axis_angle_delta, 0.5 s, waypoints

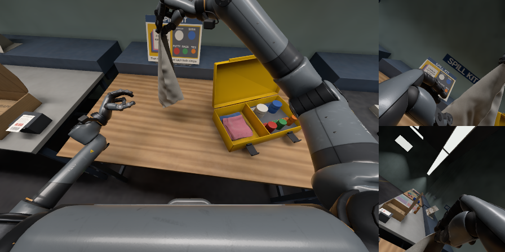R 633 98 494, 19 64 -75, 22 72 66, 0, tips 16 38 125, 24 50 125, 6 50 126, -14 43 56. L 545 263 263, 38 -92 -11, -90 -34 -27, 30, tips 17 -23 124, 26 -70 125, 6 -70 125, -13 -40 66. Base. Head 0 55. Camera 122 0 655, 57 0 -82, 0 -100 0

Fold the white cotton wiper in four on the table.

right position: 0.0 0.0 0.0; thumb: 0.4 2.4 -0.9; index: -0.1 -0.8 -0.4; middle: 0.0 -1.1 -0.6; ring: 0.0 0.0 0.0
left gripper: 3.0; thumb: 0.0 0.0 0.0; index: 0.1 -0.1 -0.1; middle: 0.0 -0.1 0.0; ring: 0.0 0.0 0.0
base: 0.0 0.0 0.0
head: 0.1 -0.4
